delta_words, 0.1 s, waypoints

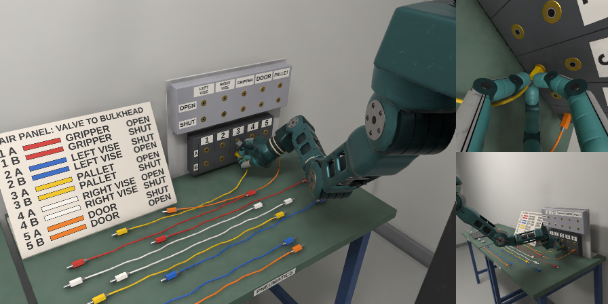R 81 686 1154, -48 56 68, 54 -41 73, 6, tips 0 -12 152, 9 5 152, -11 6 152. Base. Camera 739, 2 50 86, 100 -5 0

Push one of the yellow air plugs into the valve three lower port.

R left 3 away 3 tipaway 0 close 1t500501500i501501501m501500500 B500500500
